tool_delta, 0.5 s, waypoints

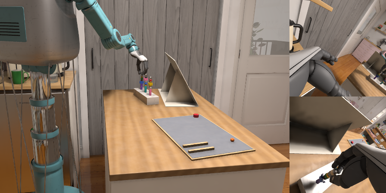R -13 307 1674, 0 100 1, 74 0 -68, 14, tips 12 32 124, 23 63 126, 6 59 125. L -676 164 1769, 85 37 -38, -36 -12 -93, 96, tips 15 12 123, 21 -106 124, 4 -106 125. Base. Camera 463, 0 27 96, 100 -2 0

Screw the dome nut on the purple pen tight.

R497501500500500398505t502498500i500501500m500505500 L500500500t500500500 B500500500
